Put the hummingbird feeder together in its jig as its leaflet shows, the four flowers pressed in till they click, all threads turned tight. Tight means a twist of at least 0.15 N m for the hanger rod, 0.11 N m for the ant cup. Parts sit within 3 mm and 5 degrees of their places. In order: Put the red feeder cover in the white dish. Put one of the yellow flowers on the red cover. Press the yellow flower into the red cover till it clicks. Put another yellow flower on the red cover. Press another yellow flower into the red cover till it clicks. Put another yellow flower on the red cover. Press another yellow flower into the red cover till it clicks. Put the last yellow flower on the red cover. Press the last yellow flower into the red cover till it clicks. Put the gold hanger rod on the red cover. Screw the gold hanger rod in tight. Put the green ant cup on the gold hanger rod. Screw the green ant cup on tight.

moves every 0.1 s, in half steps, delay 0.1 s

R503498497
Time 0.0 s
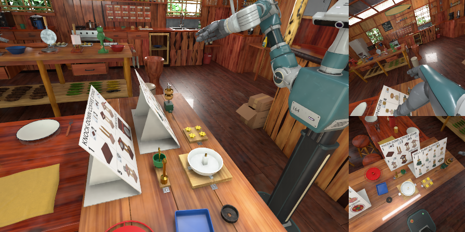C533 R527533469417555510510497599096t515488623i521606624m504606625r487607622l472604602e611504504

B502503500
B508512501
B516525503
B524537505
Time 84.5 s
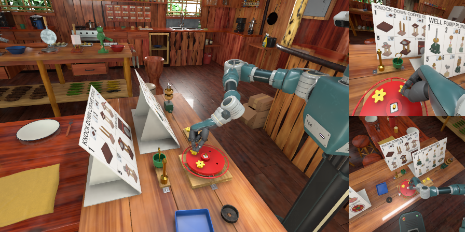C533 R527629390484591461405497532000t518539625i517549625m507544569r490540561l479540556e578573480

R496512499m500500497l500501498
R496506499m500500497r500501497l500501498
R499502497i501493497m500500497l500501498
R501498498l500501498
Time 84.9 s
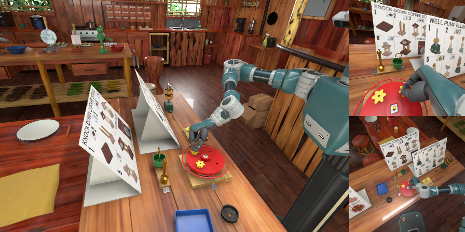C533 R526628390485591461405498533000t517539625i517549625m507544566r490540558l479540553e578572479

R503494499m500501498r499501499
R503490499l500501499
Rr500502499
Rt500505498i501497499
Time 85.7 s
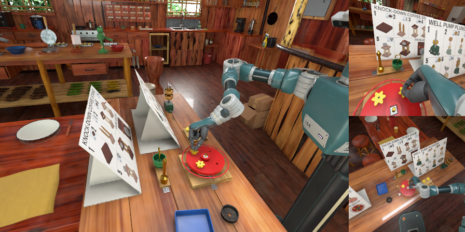C533 R526627390484591462406498533000t516539624i517551625m507544565r490542558l479541553e578572479

R504500501i500497499m500500502
R504502501r500500501
R503506499
R501506496
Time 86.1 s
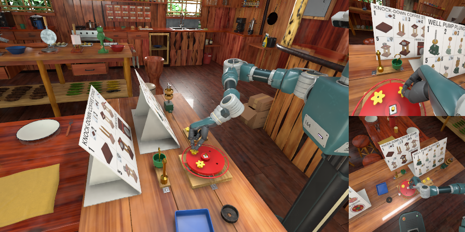C533 R526627390484591462406497533000t516539624i517551625m507544567r490542560l478540554e578572480

R501508496
R503508499
R503508499i501496499m500500501
R503512499t500508497i502492497m500500499r500500499
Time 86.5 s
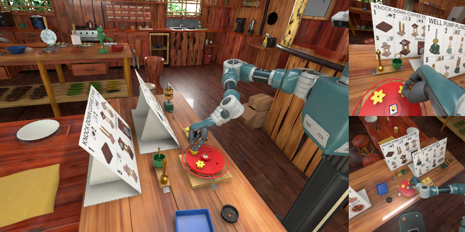C533 R526628390484591462406497533000t516540624i517551625m507544568r490542560l478540554e578572480

R503514499m500500497r500501498l500501498
R501516498i501493497r500501497
R501518498m500500497l501501498
R501520498m500501498r499501498l500501498
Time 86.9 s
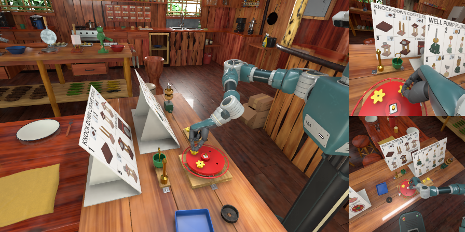C533 R526629390484591461406497533000t517540623i518551625m507544565r490542558l478541553e579573480

R500524500m500501498
R500526500t499508498i501492498
R498528499r500500499
R498530499
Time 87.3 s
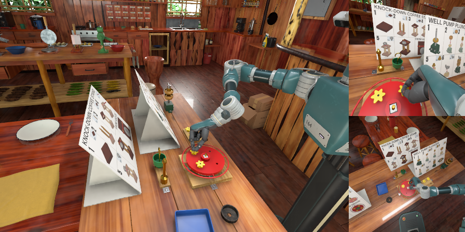C533 R526629390483591461405497532000t517541623i518551626m507545563r490543556l478542551e579573480

hold
R497530497t498508498i500491497
R493530496
R496530494i501491497
R500530494
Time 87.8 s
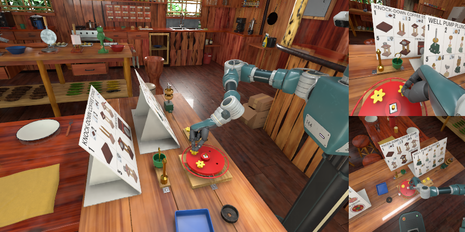C533 R526629390484591461406497533000t517540624i517550625m507545563r490543556l478542551e579573480

R504530495
R504530499
R499530502
R495530503
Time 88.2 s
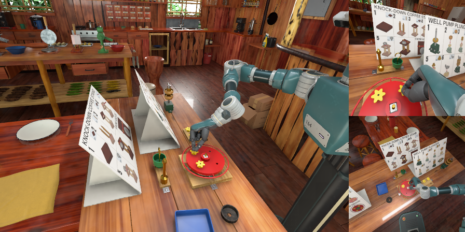C533 R527629390483591461406497533000t518542624i517551626m507545563r490543556l478542551e579573480

R495526503t498508498
R496522501
R496516499e498496499
R499512497i501491497
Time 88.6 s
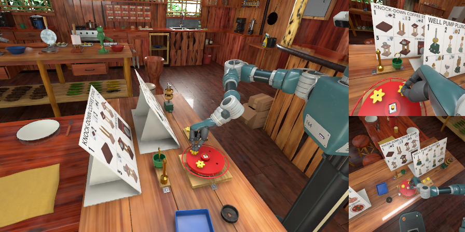C533 R526629391484591461405497532000t518541624i517551625m507545563r490543556l478542551e579573480

R499508497
R501504498i501492497
R501500496m500500501r500500501l501499501
R503496497t498506498i500497499m500499503r500499502l501499502
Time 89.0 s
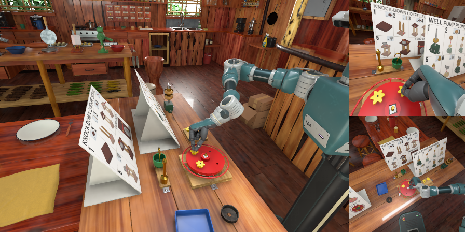C533 R526628390485591462406498533000t517540625i517550625m507545563r490543556l478542551e578572480

R503492497t499504499i500501500m500499506r500498505l501498504
Rt499503499m500499507r500498506l501498505
Rt499504499m500499506r500499506l501499505
Rt499504499m500500504
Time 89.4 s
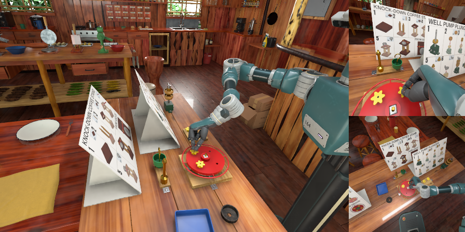C533 R526627390484591462406498533000t516539625i517550625m507544570r490541562l479539556e578571480

Rt499503499m500500503r500500502l500500502
Ri500501500r500500502
Rl500500501
Rm500500501l500500501
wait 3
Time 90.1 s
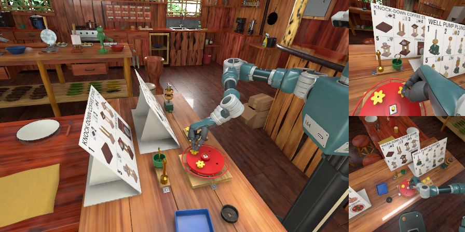C533 R526627390484591462406498533000t515539625i517550625m507543574r490541566l478539559e578571480

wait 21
Ri500502500
hold
R502488501t500500499i500504501
R503470505t500490500i499514502
R503462524500506500500t499481499i498523501
R502468549500512500500t499481500i498522500
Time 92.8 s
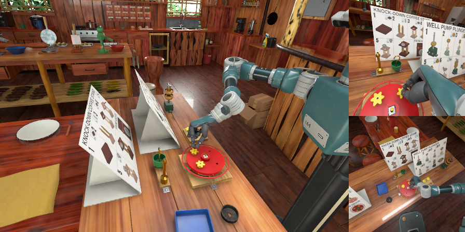C533 R526623393484591462406497535007t515530625i516561628m507543574r490541566l478539559e580569482

R501480574500518500500i499516498
R499490590500522500500t500495500i499507499
R499496597500522500500
R499500597500522500500
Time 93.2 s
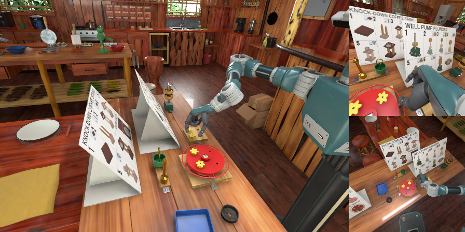C533 R525620409479591464411498546026t514519624i515576626m507543574r490541566l478539559e588568489

R497500596503524499500
R497500596503524499500i500499499
R497506596500522500500t500501500e561496533
R500514595500522500500
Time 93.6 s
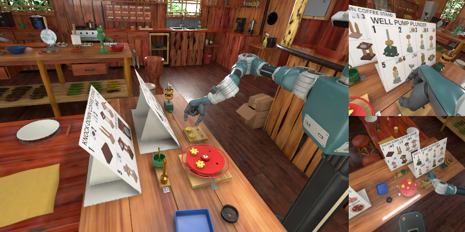C533 R525620430474591469421498561026t514518624i515575626m507543574r490541566l478539559e601568498

R501532572502518501500
R501558536
R499564510500504500500
R500552500500502500500
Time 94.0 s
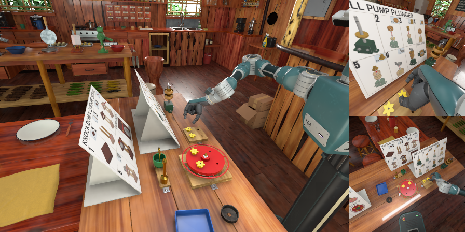C533 R524631444471591471427498569025t515519624i515575625m507543574r490541566l478539559e610571502

R503532497
hold
hold
hold
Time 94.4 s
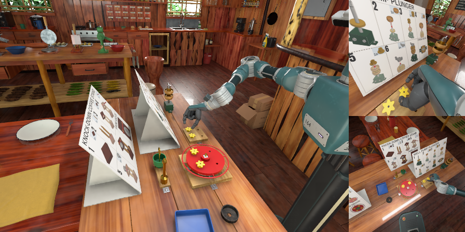C533 R524635444471591472427498569025t515519624i515575625m507543574r490541566l478539559e609572502

hold
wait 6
R503514499e502512501
R502530501e502520501
R502534501502498501500
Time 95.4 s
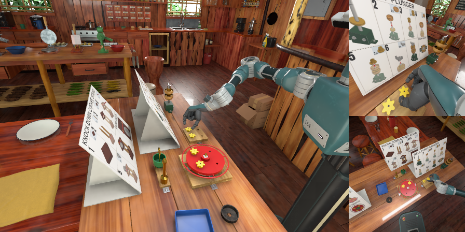C533 R524637444471591472427498569025t515519624i515575625m507543574r490541566l478539559e609573502

R503526499
R505516497
hold
hold
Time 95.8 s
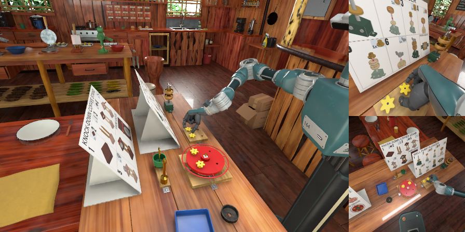C533 R525642444471591472427497568025t515519624i515575625m507543574r490541566l478539559e608576501

Rt500503500i500498500
Rt500505500i500496500
Ri500496500
Rt500505500i500496500
Rt500504500i500496500
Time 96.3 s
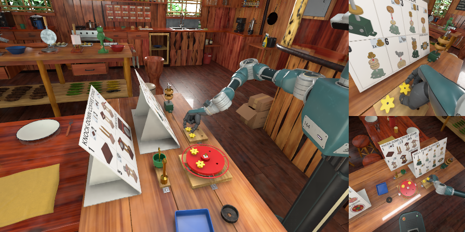C533 R525642444471591472427497568019t515523624i515571625m507543574r490541566l478539559e609576501

Rt500504500i500496500
Rt501500500i501500500
Rt501504499i501496499
Rt501509498i501492498m500500497r500500497l501500498
Rt501512497i501489497
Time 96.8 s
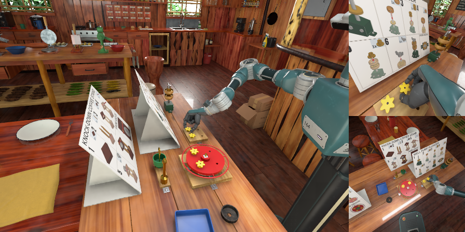C533 R525642444471591472427497568016t515525625i516570625m507543574r490541566l478539559e609576501

Rm500500497r500500497l501500497
Ri501489498m500500497r500500497
Rm500500497l501500498
Rm500500497r500500497l500500498
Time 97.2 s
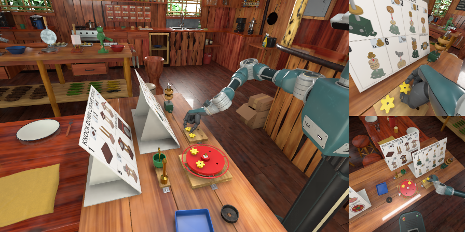C533 R525642444471591472427497568014t515527624i515569625m507544570r490541562l479539556e609576501

Rm500500497l500500498
Rm500500497r500501497l500500498
hold
R501496498m500500497r500501497l500501498
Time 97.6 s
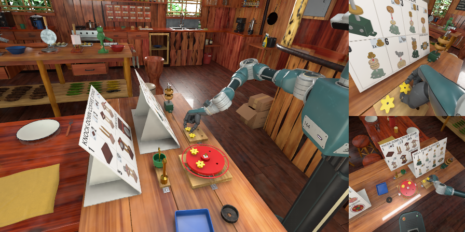C533 R525642444471591472427497568014t515527624i515569625m507544566r490541559l479539553e609576501

R501482498
R501464498
R503446497t500510497m500501499r500501499l500501499
R504430495
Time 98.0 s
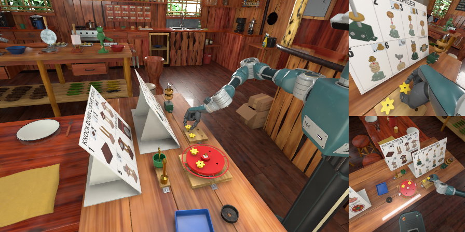C533 R524637444471591472427497568014t515527624i515569625m507544563r490541557l478540552e609575502

R506418489
R511414474
R523442444e472480489
R536476413e449488477
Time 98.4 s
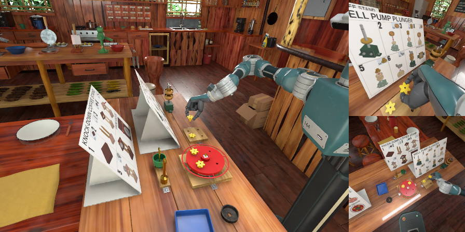C533 R527620438470591472427497568015t515527624i515568625m507545563r490542556l478541551e608569501

R540496399e432498465
R541500398e425502458
R542500400e419502446
R542498398
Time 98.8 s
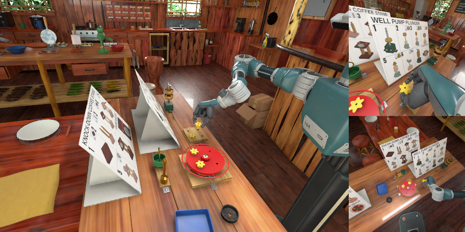C533 R534619419470591472427497568015t515527624i515568625m507545563r490542556l478541551e596569495

R542500398
R542500398499500497500e419504416
R542500398
R542500400500498500500
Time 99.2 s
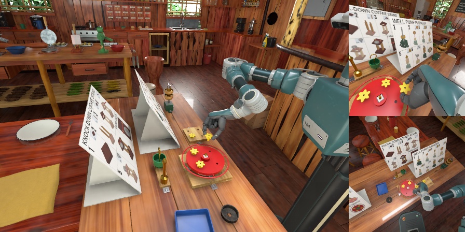C533 R543619398471591472427498568015t515527624i515568625m507545563r490542556l478541551e577570478

R539508408500498500500e439428391
R532514422e455406396
R520524452e476444427
R512534477e488480460
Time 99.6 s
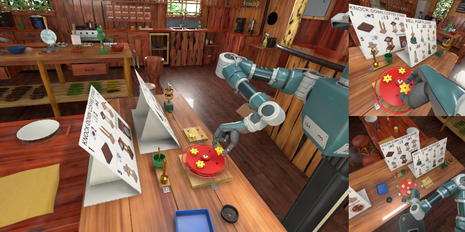C533 R550621380470591472427497568015t515527624i515568625m507545563r490542556l478541551e563560454

R504522495e497490484
hold
hold
hold
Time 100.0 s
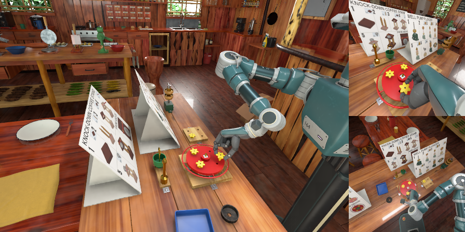C533 R550625379471591472427497568015t515527624i515568625m507545563r490542556l478541551e562557449

hold
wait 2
R499500496
R496502492
R495502490
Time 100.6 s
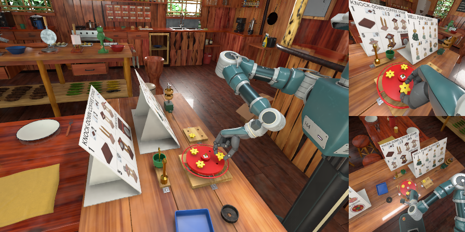C533 R550625378471591472427497568015t515527624i515568625m507545563r490542556l478541551e562557449

R494502492
R494504492
R496506492
R500506494
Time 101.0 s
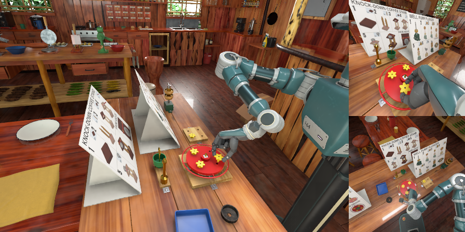C533 R548626377471591472427497568015t515527624i515568625m507545563r490542556l478541551e561558447

R501506496
R501506498
R503506499
R503506499
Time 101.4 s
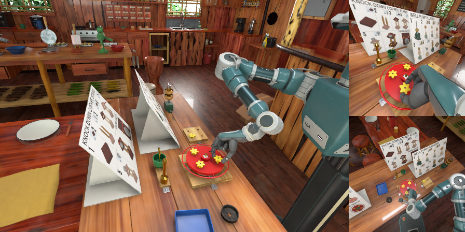C533 R548628377471591472427497568015t515527624i515568625m507545563r490542556l478541551e561559447

R503506499
R501506496
R501506496
R503506499
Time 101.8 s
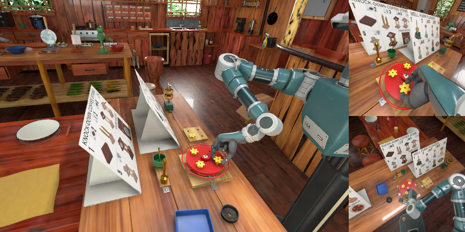C533 R548629377471591472427497568015t515527624i515568625m507545563r490542556l478541551e561560446

R503508499
R503508499
hold
hold
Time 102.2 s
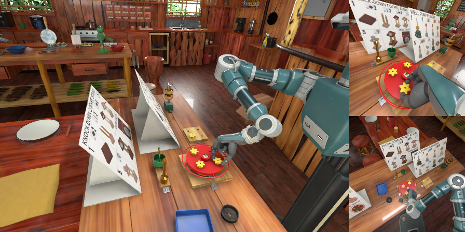C533 R548631377471591472427497568015t515527624i515568625m507545563r490542556l478541551e561561446

hold
Rt501505499i501494499
R501496498t500499500i500499500
Ri500501500
R503496497t500499500i500502500
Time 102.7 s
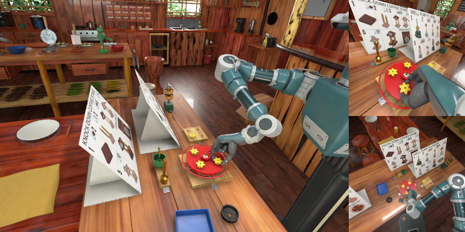C533 R548630377471591472427497568017t515525624i515569626m507545563r490542556l478541551e561560447

R503494499t500499500i500502500
R501492498
R500490500
R500488500t500499500m500499504r500500503l500500502
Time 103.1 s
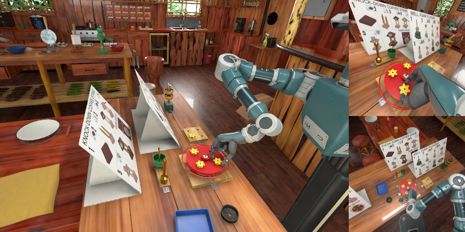C533 R548629377471591472427497568018t514524624i515571626m507545563r490542556l478541551e561560447

R502488501t501504501i500495500m499499512r500498510l501498509
R502490501l501498508
R500492500i500494500
Rt500506500i500494500
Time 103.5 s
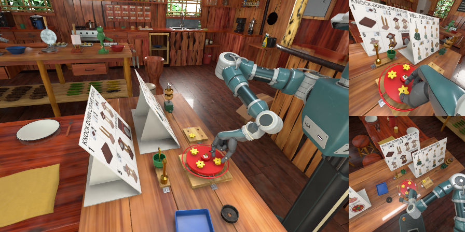C533 R548627377471591472427497568013t515527625i515567626m506543574r490540565l479539559e561558448

Rt500506500i500494500
Rt500506500i501494500
Rt500506500i501494500
Rt500506500i501494500
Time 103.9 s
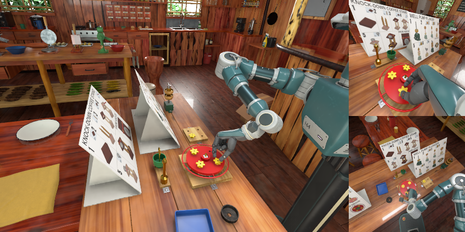C533 R548627377471591472427497568003t515534625i516560626m506544575r490540566l479539559e561558448

Rt499506500i500494500
R503504499t499506500i500494500
R503506499t500503499i500496499
R501508496t501508497i501492497m500500498r500500499l500500499
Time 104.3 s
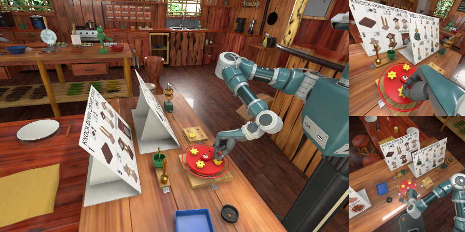C533 R548627378471591472427497568000t515540625i516554626m506544575r490540566l479539559e561558448

R501508496t501512496i502488496m501500497r500500497l500500497
R503508499t501510497i502491497l501500497
R503510499t501511496i502488496m500500497r500500497
R501512498t501512496m500500497r500500497l501501498
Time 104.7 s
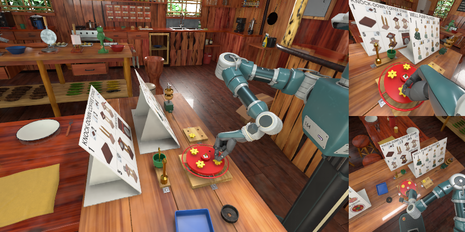C533 R548628377470591471427497568000t516542624i517552626m507544572r490540563l479539557e561559448

R501514498t501511496m500500497l500500498
R500518500t500510496i502489496m500500497r500500497l500500498
R498520499m500500497r500500497l500500498
R499522497t500511496i502488495m500500497l500501498
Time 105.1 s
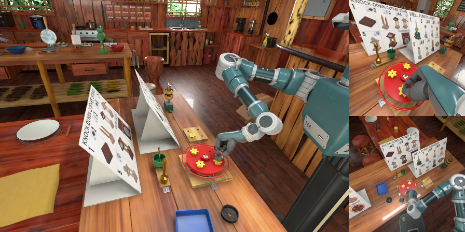C533 R548628377470591471427497568000t516543624i517553626m506544568r491540560l479539554e561559448

R499524497m500500497r499501497l500501498
Ri502487495m500500497
R498520499l500501499
R498516499m500501498r500501499l500501499
R498510499
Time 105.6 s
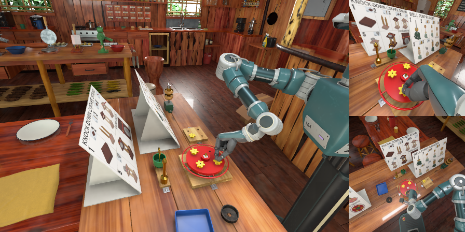C533 R548628377470591471427497568000t516543624i517553626m506544564r490541557l479541552e561559448

R499506497r500502499
R499502497
R501498498
R501492498t501512496
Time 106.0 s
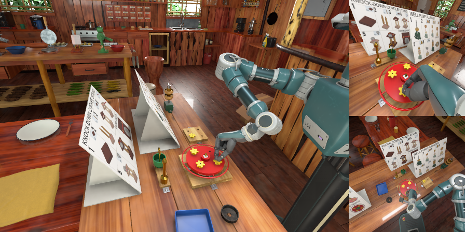C533 R548628377471591471427498568000t515542624i517552626m506545563r490543556l478541551e561559448

R503488499
R504488499
hold
hold
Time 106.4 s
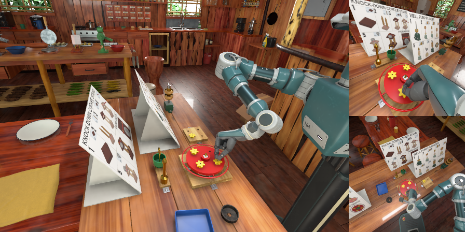C533 R548626377471591472427497568000t515542624i517552626m506545563r490543556l478541551e561558448

Rt500504499i500496499
Rt500503499m500500502r500500501l500500501
Rm500499503r500499503l500499502
R501500496i501496498m500499504r500499503l501499503
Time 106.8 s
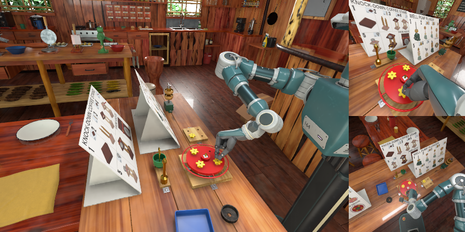C533 R548626378471591472427497568000t515542625i516553626m506545564r490543557l478541552e561558448

Rt501504498m500499503r500499503
Rm500500503l501500502
R503500499i501496499l500500501
Rm500500501
R503496499t500503499i501496499
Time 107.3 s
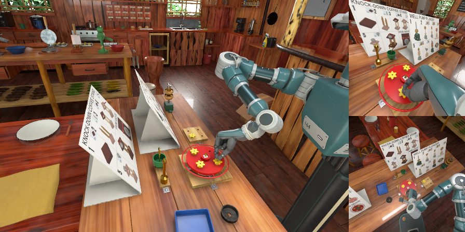C533 R548626377471591472427497568000t515542624i517553626m506544568r490542560l479540555e561558448

R501480503t500496500i500504500m500500501r500500502l500499501
R496464513t500484501i499516501m500500504r500498503l501499503
R487464540t500477500i498523500m500500506r500498504l501499503
R477472564l501499503
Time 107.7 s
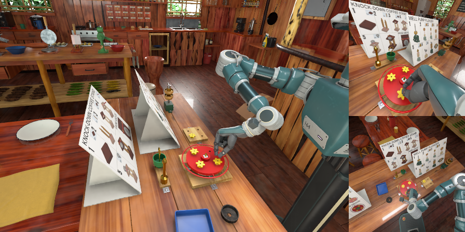C533 R547622379471591472427497568000t515537624i517557626m506544570r490541562l478539556e563555450

R470486585r500500502l500500502
R466496594t500497500i499503500
R465498598r500501501
R466498596502502501500i500499500e575500592
